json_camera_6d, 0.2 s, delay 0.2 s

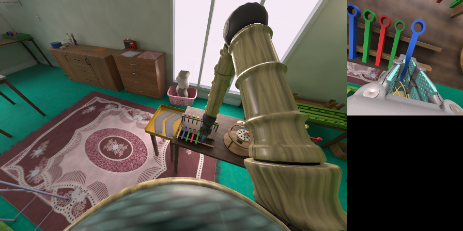R 230 170 917, 0 68 73, 93 26 -24, 11. Base. Head -8 46. Camera 870, 0 -69 -72
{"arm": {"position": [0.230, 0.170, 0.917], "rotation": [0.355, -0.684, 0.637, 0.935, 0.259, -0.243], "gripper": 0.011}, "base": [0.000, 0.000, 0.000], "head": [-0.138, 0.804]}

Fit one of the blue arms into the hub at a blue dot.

{"arm": {"position": [0.254, 0.096, 0.844], "rotation": [0.356, -0.681, 0.640, 0.935, 0.257, -0.246], "gripper": 0.000}, "base": [0.000, 0.000, 0.000], "head": [-0.135, 0.805]}
